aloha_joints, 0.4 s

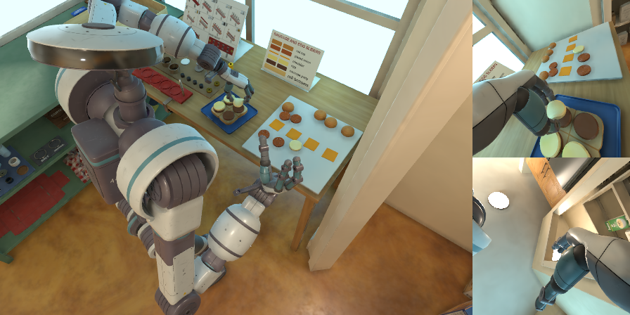R joints -14 13 2 139 32 66 58, 281 -288 1309, 24 34 91, -17 -91 38, 119, tips 21 -14 152, 30 130 154, 6 130 154. L joints 105 65 -122 121 56 -29 29, 557 224 931, 0 0 -100, -73 68 0, 47, tips 21 -24 153, 34 -91 155, 9 -92 155. Torso joints 548. Base. Camera -77 -603 1998, 32 45 -83, 77 -64 -5
[1.825, 1.143, -2.131, 2.104, 0.974, -0.514, 0.511, 0.39, 0.021, -0.024, 0.153, 0.034, -0.091, 0.155, 0.009, -0.092, 0.155, -0.253, 0.222, 0.041, 2.426, 0.553, 1.154, 1.016, 1.00, 0.021, -0.014, 0.152, 0.030, 0.130, 0.154, 0.006, 0.130, 0.154, 0.548, 0.000, 0.000, 0.000]

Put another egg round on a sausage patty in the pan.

[1.778, 1.130, -2.124, 2.074, 0.935, -0.489, 0.526, 0.39, 0.021, -0.024, 0.153, 0.034, -0.090, 0.155, 0.009, -0.092, 0.155, -0.252, 0.222, 0.042, 2.426, 0.553, 1.154, 1.016, 1.00, 0.021, -0.014, 0.152, 0.030, 0.130, 0.154, 0.006, 0.130, 0.155, 0.548, 0.000, 0.000, 0.000]
